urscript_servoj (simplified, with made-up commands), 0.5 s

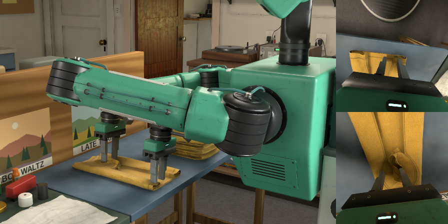R joints 84 16 -91 74 -92 82 -121, 670 -15 33, 0 9 -100, 0 100 9, 43. L joints 101 19 -113 118 90 -74 96, 433 38 30, 2 9 -100, 2 100 9, 30. Torso joints 494. Base. Camera -310 1120 579, 53 -81 -25, -84 -55 1
right: servoj([1.4683, 0.2754, -1.5829, 1.3001, -1.6103, 1.4287, -2.1167])
right: rq_move(154)
left: servoj([1.7647, 0.3323, -1.9654, 2.0657, 1.5699, -1.2841, 1.6795])
left: rq_move(185)
set_torso([0.494])
set_base([0.000, 0.000, 0.0000])

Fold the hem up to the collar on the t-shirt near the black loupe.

right: servoj([1.4822, 0.2966, -1.6099, 1.3247, -1.6272, 1.4642, -2.1091])
left: servoj([1.7482, 0.3523, -1.9473, 2.0703, 1.5582, -1.2453, 1.6732])
left: rq_move(179)
set_base([0.000, 0.000, 0.0003])
